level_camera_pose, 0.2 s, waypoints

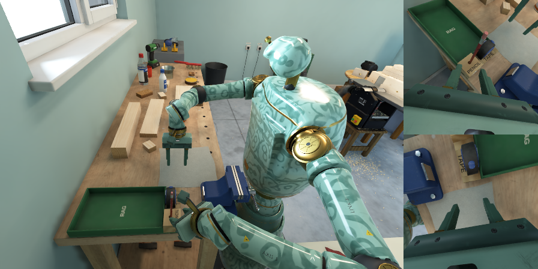R -59 574 585, 1 97 -24, -100 -1 -8, 56. L -26 570 345, -48 70 52, 74 0 67, 40. Base. Camera 684, 4 59 81, 100 -7 0
R485643396501597476400499492056 L493642336452570552574500567040 B500500500

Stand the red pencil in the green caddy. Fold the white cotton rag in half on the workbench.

R487644411501598483400500491056 L500638337457576549577503563041
